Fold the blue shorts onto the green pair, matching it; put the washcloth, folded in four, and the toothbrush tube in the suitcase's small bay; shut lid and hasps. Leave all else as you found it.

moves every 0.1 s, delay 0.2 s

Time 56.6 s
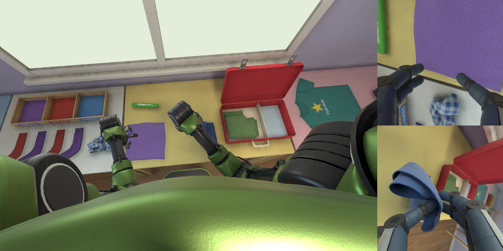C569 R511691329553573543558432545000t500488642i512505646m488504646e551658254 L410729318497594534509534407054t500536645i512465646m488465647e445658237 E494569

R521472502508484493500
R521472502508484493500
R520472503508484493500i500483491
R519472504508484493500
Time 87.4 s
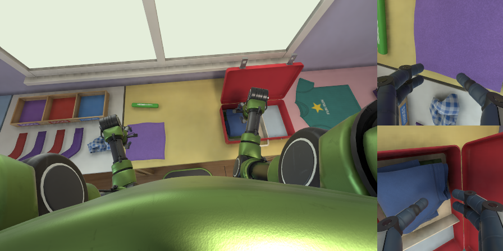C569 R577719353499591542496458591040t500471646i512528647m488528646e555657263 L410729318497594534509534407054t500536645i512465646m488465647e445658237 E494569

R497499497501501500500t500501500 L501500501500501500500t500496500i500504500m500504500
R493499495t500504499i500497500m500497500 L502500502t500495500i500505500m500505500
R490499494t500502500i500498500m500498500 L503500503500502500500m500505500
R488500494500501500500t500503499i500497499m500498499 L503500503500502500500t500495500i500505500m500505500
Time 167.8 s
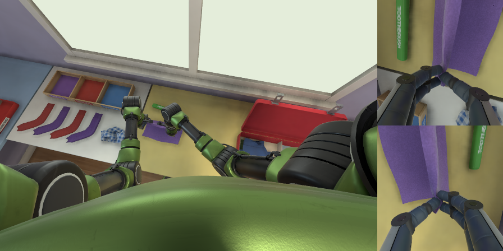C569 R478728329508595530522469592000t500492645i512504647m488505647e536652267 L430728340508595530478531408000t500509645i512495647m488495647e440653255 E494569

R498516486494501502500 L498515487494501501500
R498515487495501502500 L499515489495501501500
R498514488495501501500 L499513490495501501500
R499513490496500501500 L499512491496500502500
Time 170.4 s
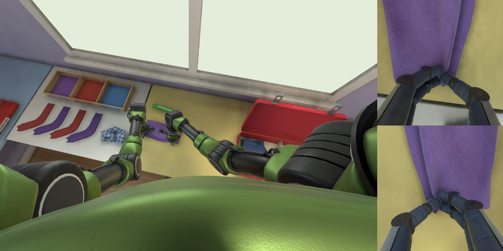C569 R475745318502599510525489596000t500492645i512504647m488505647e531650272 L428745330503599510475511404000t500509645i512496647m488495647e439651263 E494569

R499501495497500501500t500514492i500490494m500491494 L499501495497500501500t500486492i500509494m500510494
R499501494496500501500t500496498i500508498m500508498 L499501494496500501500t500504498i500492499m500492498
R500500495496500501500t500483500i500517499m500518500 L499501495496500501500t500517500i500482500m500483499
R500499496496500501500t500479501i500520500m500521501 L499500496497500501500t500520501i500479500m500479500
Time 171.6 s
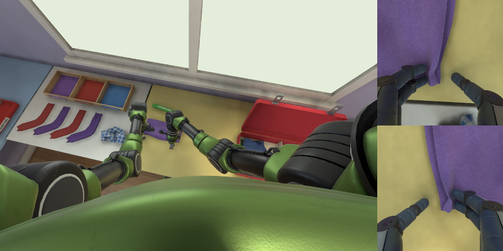C569 R475745314500600502525498597039t500473645i512527647m488531646e530649273 L427745327500600502475502403040t500527645i512469646m488471646e439651266 E494569

R500499497m500497500 L500499497i500505500
R500496498m500496500 L500496497m500503499
R500493498 L501493498
R501489499m500497500 L501489499
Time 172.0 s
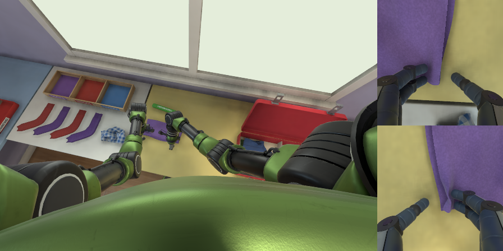C569 R474745313501600502525498597038t500473645i512526647m488530646e530649273 L427745326500600502475502403038t500527645i512472646m488472647e439651264 E494569

R501487498 L501486499m500501500
R501489499i500501500 L500489499
hold
hold
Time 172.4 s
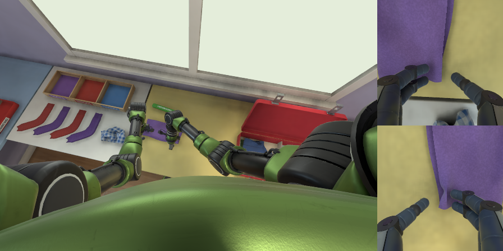C569 R474742313501600502525498597036t500473645i512525647m488526646e532650271 L427742325500600501475501403036t500527645i512474646m488474646e439652262 E494569

hold
hold
L501499499
hold
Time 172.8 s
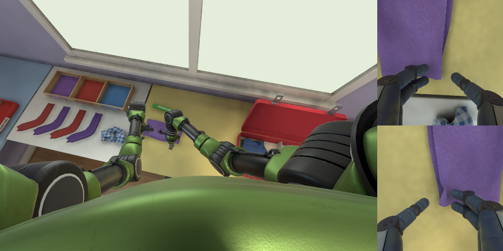C569 R474741313501600502525498597036t500473645i512526647m488526646e532650271 L427741325500600501475501403036t500527645i512474646m488474646e439652262 E494569

R500500499
hold
hold
R500499500
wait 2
R501499499500501500500t500496500i500504500m500504500 L500497500501498500500t500509500i500491500m500491500
R501498500501502500500 L499495502502496500500t500510500i500490500m500490500
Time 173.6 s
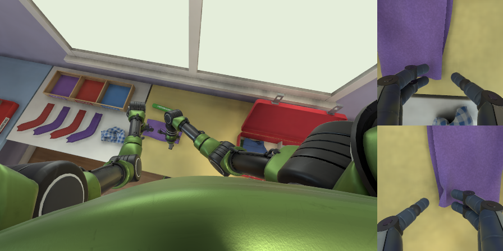C569 R474741313501600502525498597036t500473645i512526647m488526646e532650271 L427741325500600501475501403036t500527645i512474646m488474646e439652262 E494569

R501497500501503500500 L499493503503495500500
R501497500501503500500 L499493503503495500500i500496500
R501497500500503500500 L499492503503495499500
R501497500500503500500 L498492503504494499500
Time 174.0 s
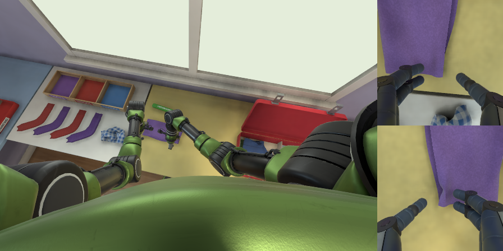C569 R474740313501600502527498596043t500469645i512530647m488529646e533650270 L427739326500600503478503402053t500536645i512465646m488466646e439652261 E494569

R501496500501503500500 L498491503504494500500
R501496500501503500500 L499492503504493500500
R501496500501504500500 L499491504504493500500
R501496501501504500500 L498491504504493500500
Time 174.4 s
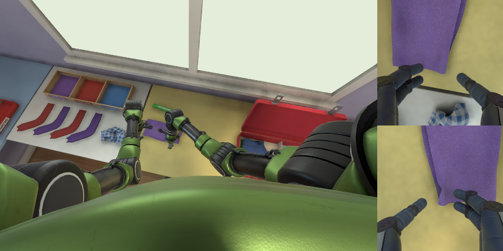C569 R474739314501600503531497595044t500469645i512530647m488530646e533651270 L426736328500600508486508401055t500537645i512464646m488464646e439652259 E494569

R501496502501505500500 L499491504504492500500
R501496502501505499500 L499491505504492499500
R501496501501505499500 L499491505505491499500
R501496501501505500500 L499492506505490500500
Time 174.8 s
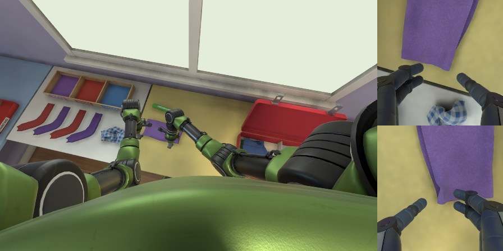C569 R474738314501600504535496593044t500469645i512530647m488530646e534651269 L425734329500599513494512401055t500537645i512464646m488464646e439653258 E494569

R501496501501506500500 L500493505505489500500
R501496501501506500500 L502494506504489500500
R501496501501506499500 L503495507503488499500
R500496501501507500500 L503495508501487499500
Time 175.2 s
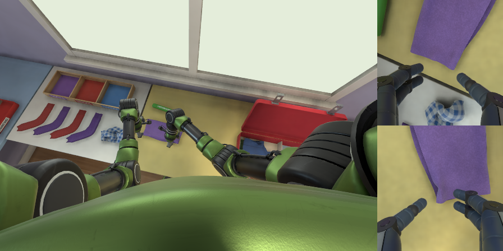C569 R475737315502600505542495591044t500469645i512530647m488530646e535652268 L425731332498598518506518402055t500537645i512464646m488464646e439653256 E494569

R500497502501507500500 L502495509500485499500
R501497502501508500500 L503496509499484499500
R501497502501508500500 L503496509499483499500
R501497502500509500500 L504496510499483499500
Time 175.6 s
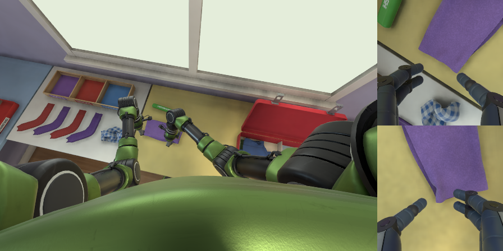C569 R475736316503600506550494586044t500469645i512530647m488530646e536652267 L425729335495598519525520405055t500537645i512464646m488464646e438653257 E494569

R501498502500509500500 L504495511499483500500
R501498502500509501500 L504496512499482499500
R501498502500509501500 L504496512499481499500
R501497502500510501500 L505496513499480499500
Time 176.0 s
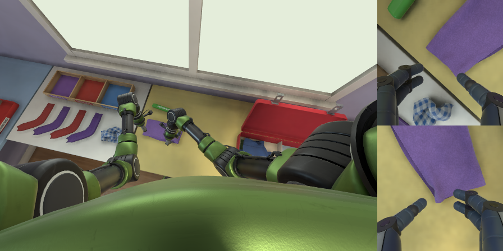C569 R475735317504600505559493580044t500469645i512530647m488530646e537652266 L426728339492598516545518412055t500537645i512464646m488464646e438652261 E494569

R500497502499510500500 L505497513498479499500
R500498502500511500500 L505497514499479499500
R501498503500511501500 L505498514499479499500
R501498503500511501500 L506498514499479499500
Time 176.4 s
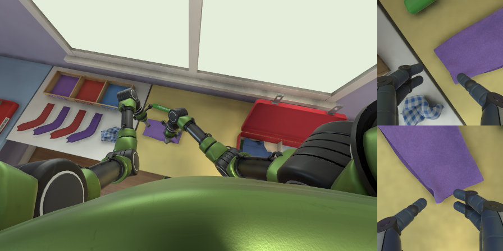C569 R475734318504600504568494574044t500469645i512530647m488530646e538652265 L428727343490599513563516424055t500537645i512464646m488464646e437651266 E494569

R501497503500511501500 L506498514499478499500
R500498502500511501500 L507498513499477498500
R500498502500511501500 L507499513500477498500
R500499502499511500500 L509500513500477497500
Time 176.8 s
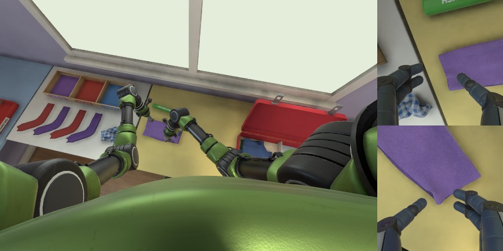C569 R475734319504600504577495564044t500469645i512530647m488530646e539653264 L430727348488599508581514443055t500537645i512464646m488464646e436649271 E494569

R500498503500511500500 L510500513500478497500
R500499503500512500500 L512500513500478497500
R501499503500512501500 L513501512500477497500
R501499502500511501500 L513501512501477497500
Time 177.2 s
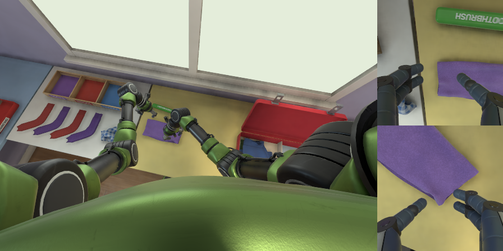C569 R475733320504600502586495551044t500469645i512530647m488530646e540653264 L433727354490599503595511472055t500537645i512464646m488464646e436648274 E494569

R500499502500511501500 L513501511501477497500
R500499502500511501500 L514501510501478498500
R500499503500511501500 L514501510500478498500
R500500503500511501500 L514502510500479498500
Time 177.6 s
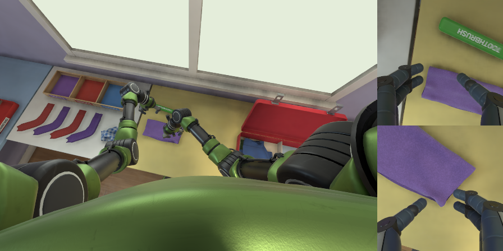C569 R474733321503600502592496540044t500469645i512530647m488530646e541653262 L437728358492600501600508496055t500537645i512464646m488464646e436647275 E494569

R500500503500510501500 L513502510501479497500
R500500502500510501500 L512502509501480497500
R499499502500510500500 L511502507501481498500
R499499502500510500500 L511502507501481499500
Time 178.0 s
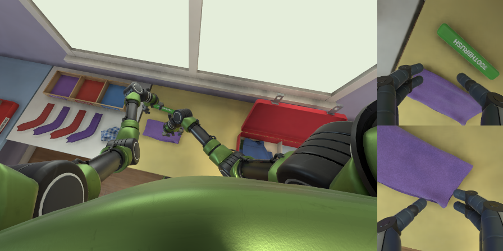C569 R474733323502600501597498525044t500469645i512530647m488530646e542653262 L442729362495600499596505526055t500537645i512464646m488464646e437647276 E494569

R499499502500509501500 L511502507501482499500
R499500502501509501500 L510503507501482499500
R499500502501508501500 L509503506501483499500
R499500502500508500500 L509503505501484500500
